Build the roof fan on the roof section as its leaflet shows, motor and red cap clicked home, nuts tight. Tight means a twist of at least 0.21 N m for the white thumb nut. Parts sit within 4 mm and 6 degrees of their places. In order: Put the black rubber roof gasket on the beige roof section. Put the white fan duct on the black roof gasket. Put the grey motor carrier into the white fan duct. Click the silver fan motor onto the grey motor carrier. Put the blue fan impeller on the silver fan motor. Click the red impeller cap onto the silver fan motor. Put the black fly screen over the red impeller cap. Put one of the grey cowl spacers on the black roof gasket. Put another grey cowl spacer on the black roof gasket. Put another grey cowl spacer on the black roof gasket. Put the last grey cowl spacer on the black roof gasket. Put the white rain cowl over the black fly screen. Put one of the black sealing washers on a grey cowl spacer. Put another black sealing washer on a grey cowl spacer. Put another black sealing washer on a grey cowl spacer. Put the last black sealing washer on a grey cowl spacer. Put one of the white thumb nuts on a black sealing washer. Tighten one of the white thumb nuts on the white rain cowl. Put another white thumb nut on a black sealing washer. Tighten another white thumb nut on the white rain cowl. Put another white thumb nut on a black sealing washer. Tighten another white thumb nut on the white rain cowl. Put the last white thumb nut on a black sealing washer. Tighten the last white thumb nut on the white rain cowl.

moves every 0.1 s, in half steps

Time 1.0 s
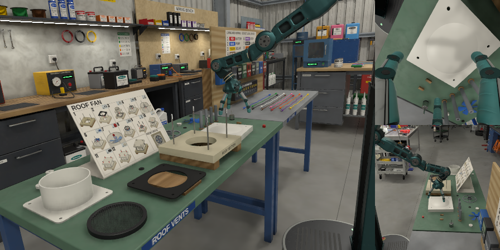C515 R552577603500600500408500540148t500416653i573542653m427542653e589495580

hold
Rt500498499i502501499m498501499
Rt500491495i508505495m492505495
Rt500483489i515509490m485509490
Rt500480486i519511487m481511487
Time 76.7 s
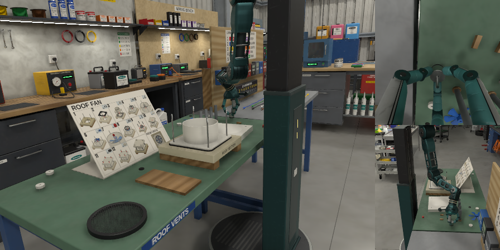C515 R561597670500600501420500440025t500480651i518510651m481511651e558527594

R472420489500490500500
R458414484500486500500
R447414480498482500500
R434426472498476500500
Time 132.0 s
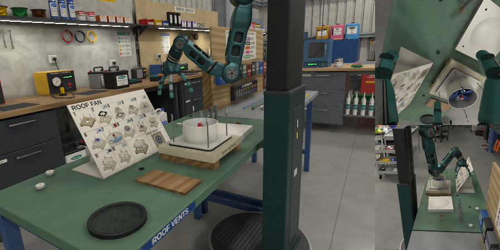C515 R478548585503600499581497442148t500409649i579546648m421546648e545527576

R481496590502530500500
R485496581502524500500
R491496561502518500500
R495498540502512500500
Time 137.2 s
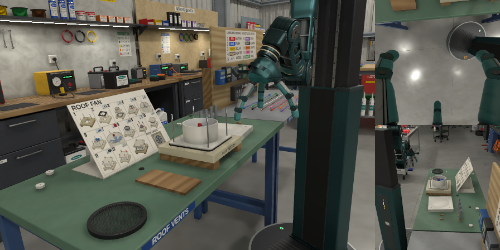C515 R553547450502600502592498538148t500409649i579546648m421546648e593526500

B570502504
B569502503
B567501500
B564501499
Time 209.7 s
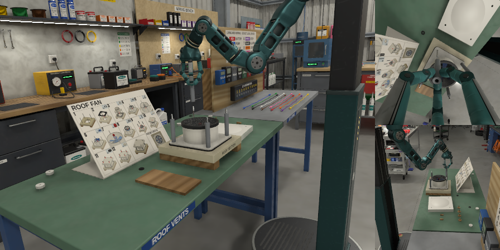C515 R501534555500600501583501445011t500486652i511507651m488507651e568516552

R499518496
hold
hold
hold
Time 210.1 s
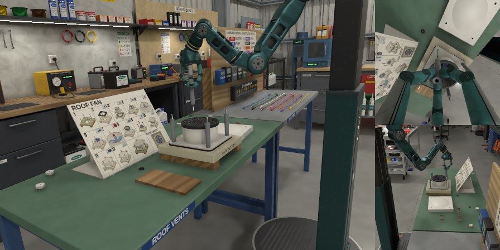C515 R500537553500600500584500445011t500486652i511507651m488507651e569517551

R502500502
R503502507500500502500
R502504511
R502504513
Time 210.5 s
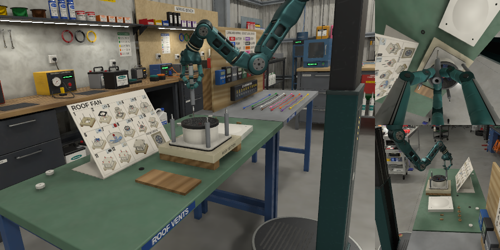C515 R501537555499600500584501445011t500486652i511507651m488507651e569518552

R502504511500500502500
R501506506
R502510502
R500512500
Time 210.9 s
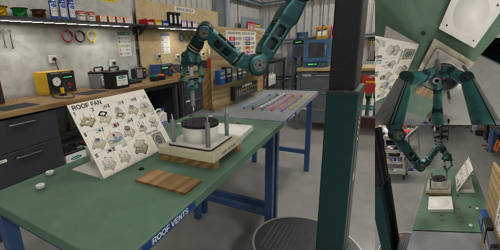C515 R501539556498600500584501445011t500486652i511507651m488507651e571518553

R500512500
R500512500
R500510500
R500508500
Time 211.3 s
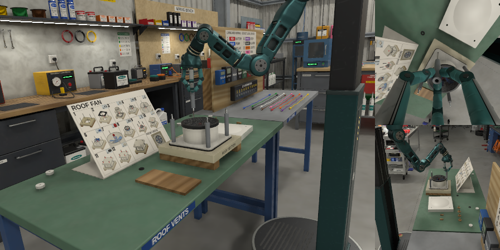C515 R501541556498600500584501445011t500486652i511507651m488507651e572519553

R500506500
hold
hold
R500518500
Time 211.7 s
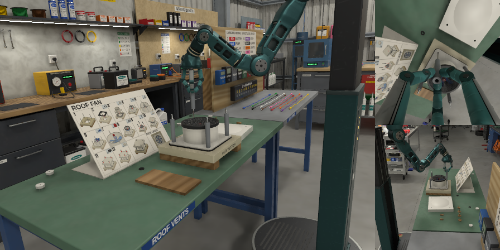C515 R501542556498600500584502445011t500486652i511507651m488507651e572519553

R500538500
R502552500
R500560500
R502566500
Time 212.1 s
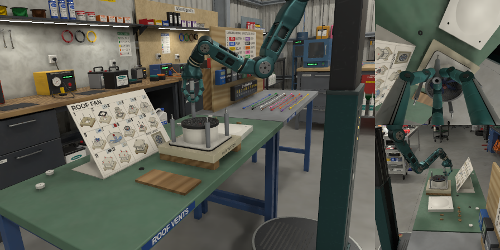C515 R501555556499600500584501445011t500486652i511507651m488507651e576522554

R500564500
R500558500
R500548500
R502536500
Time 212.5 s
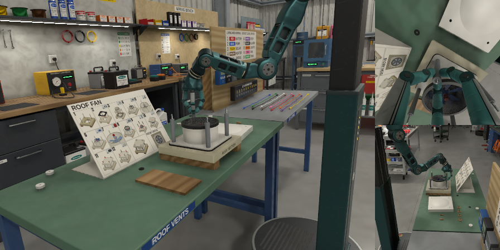C515 R501567556499600500584501445011t500486652i511507651m488507651e580524554

R500524500t500512494i486492491m514491491
R500512500t500504498i495497497m505497497
R500504500t500499500i501500500m499500500
Rt500499500
Rt500498500i501501500m499501500
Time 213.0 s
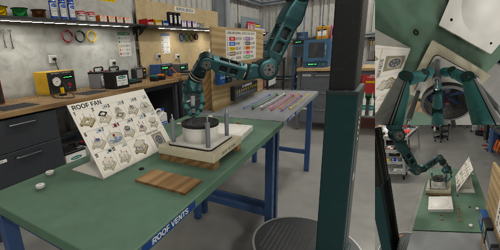C515 R501569556498600500584501445015t500484652i513508651m486508652e581524554

Rt500498500i502501500m498501500
Rt500495500i505503500m495503500
Rt500494500i506503500m495503500
Ri505503501m496502501
hold
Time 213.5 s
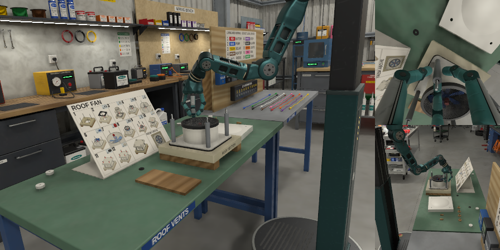C515 R501569556498600500584501445027t500478652i518511651m481511652e581524554

hold
hold
R500478500
R500454500
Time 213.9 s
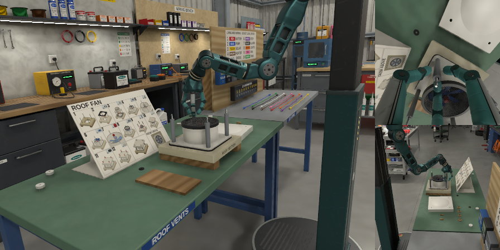C515 R501566556498600500584502445029t500477652i519511652m480511652e581524554

R500434500
R500426502t500497500i503502500m497502500
R501440508500502500500t500491500i508505500m492505500
R501460518498506500500t500486500i513507500m487507500
